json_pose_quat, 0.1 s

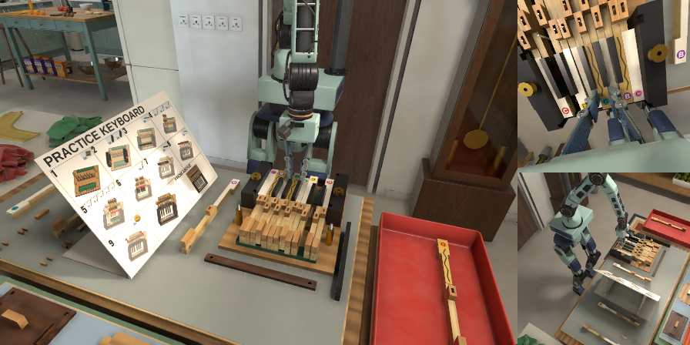R 379 119 73, 1 1 -100, 4 -100 -1, 21. Base. Camera 1150 294 579, -79 -30 -54, -35 94 0
{"arm": {"position": [0.379, 0.119, 0.073], "rotation": [0.004, -1.000, -0.019, -0.004], "gripper": 0.021}, "base": [0.000, 0.000, 0.000]}

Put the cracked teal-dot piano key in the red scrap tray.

{"arm": {"position": [0.379, 0.119, 0.086], "rotation": [0.004, -1.000, -0.018, -0.004], "gripper": 0.010}}
